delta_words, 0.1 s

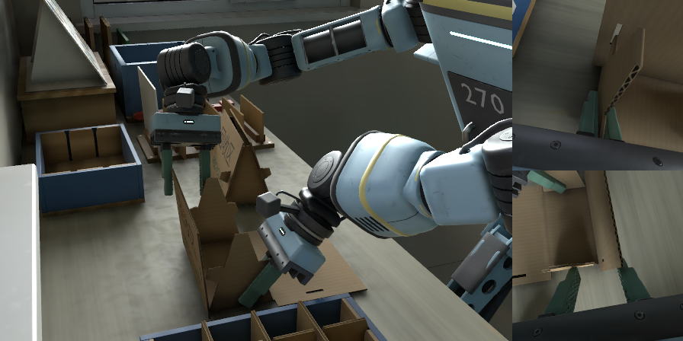R -114 404 862, 3 86 -51, -94 -15 -31, 49. L -11 490 685, -62 77 -16, -28 -2 96, 3. Camera 1268, 0 40 92, 100 0 0

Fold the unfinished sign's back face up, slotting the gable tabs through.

R right 5 down 1 near 1 tipnear 1 cw 1 tipleft 1 close 6 L down 15 tipaway 0 close 3
